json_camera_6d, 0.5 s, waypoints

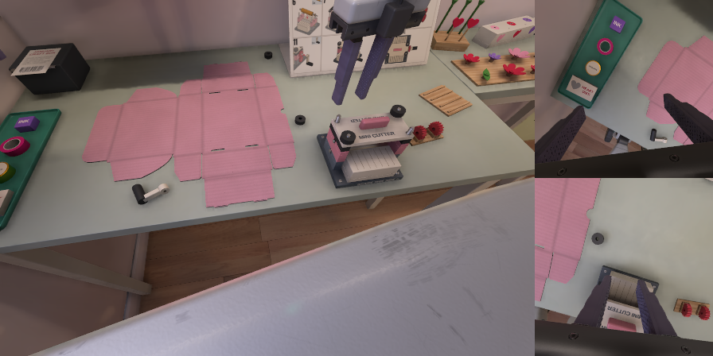R 161 -165 441, 1 55 84, 94 -28 18, 41. L -443 -143 298, 0 54 84, 65 -64 41, 128. Base. Head -19 57. Camera 390, 0 -55 -84
{"right": {"position": [0.161, -0.165, 0.441], "rotation": [-0.329, -0.789, 0.518, 0.944, -0.278, 0.176], "gripper": 0.041}, "left": {"position": [-0.443, -0.143, 0.298], "rotation": [-0.759, -0.546, 0.355, 0.651, -0.637, 0.413], "gripper": 0.128}, "base": [0.000, 0.000, 0.000], "head": [-0.340, 0.995]}

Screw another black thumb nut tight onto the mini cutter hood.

{"right": {"position": [0.117, -0.161, 0.485], "rotation": [-0.926, -0.317, 0.207, 0.379, -0.774, 0.508], "gripper": 0.041}, "left": {"position": [-0.442, -0.143, 0.298], "rotation": [-0.759, -0.545, 0.355, 0.651, -0.637, 0.413], "gripper": 0.128}, "base": [0.000, 0.000, 0.000], "head": [-0.339, 0.994]}
